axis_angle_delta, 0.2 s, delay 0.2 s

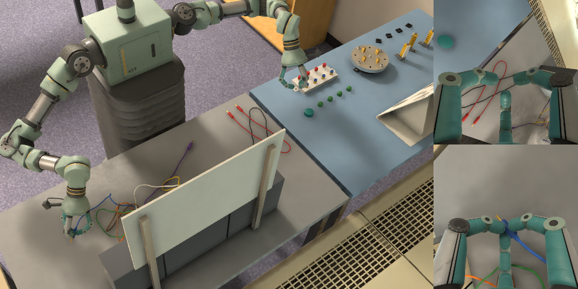R 475 -494 887, 40 -42 -82, -56 59 -58, 9, tips 0 -10 131, 13 5 132, -12 6 132. L 492 447 1089, 55 -8 -83, 82 -12 56, 26, tips 0 21 133, 18 -10 133, -18 -11 133. Base. Camera 1300 -538 2317, -49 37 -79, 57 82 3

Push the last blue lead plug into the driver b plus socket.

right position: 3.0 4.6 8.0; rotation: -0.43 0.08 0.90 15.9; gripper: 0.0; thumb: 0.0 0.2 0.0; index: -1.5 -0.3 -1.0; middle: 1.4 -0.3 -1.0
left position: 0.0 0.0 0.0; rotation: -0.90 -0.43 -0.03 0.1; gripper: 2.6; thumb: 0.0 0.0 -0.1; index: 0.0 0.0 0.0; middle: 0.0 0.0 0.0
base: 0.0 0.0 0.0
